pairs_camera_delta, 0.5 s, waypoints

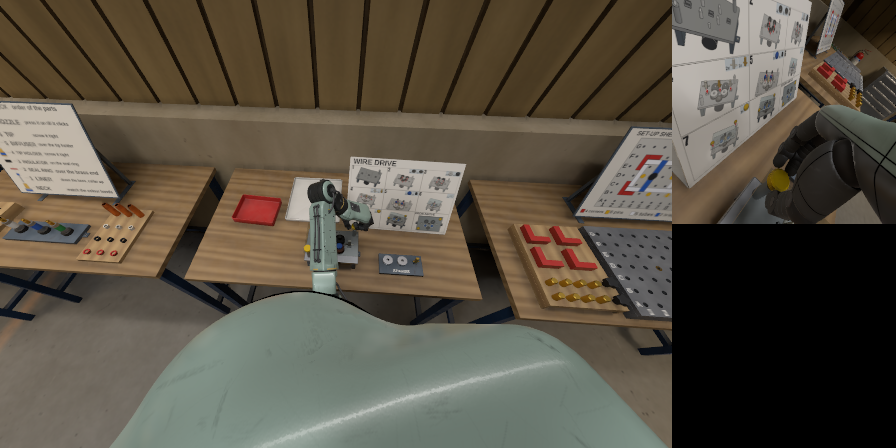R 77 6 890, 0 55 83, 99 -9 6, 30, tips 19 32 149, 30 81 150, 8 81 150, -13 48 80. Base. Head -26 56. Camera 888, 0 -56 -83

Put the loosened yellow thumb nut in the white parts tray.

position x=-1 y=-1 z=+0 rotation rx=-0.5 ry=+3.9 rz=+5.8 grip=-2 thumb thumb_x=+0 thumb_y=+0 thumb_z=+0 index index_x=+0 index_y=-2 index_z=+0 middle middle_x=+0 middle_y=-1 middle_z=+0 ring ring_x=+1 ring_y=+0 ring_z=+0 | base forward=+0 left=+0 turn_left=+0.0 | head pan=+0.2 tilt=+0.0
